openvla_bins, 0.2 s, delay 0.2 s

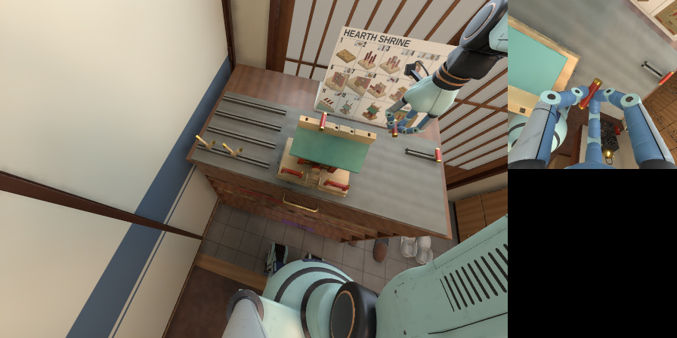R 411 -122 524, 2 43 90, 95 26 -15, 7, tips 0 -15 146, 6 8 143, -6 8 143. Base. Camera 641, 0 -42 -91

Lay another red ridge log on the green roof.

92 124 116 128 130 128 0 128 128 128 128 128 128 128 128 128 128 128 128
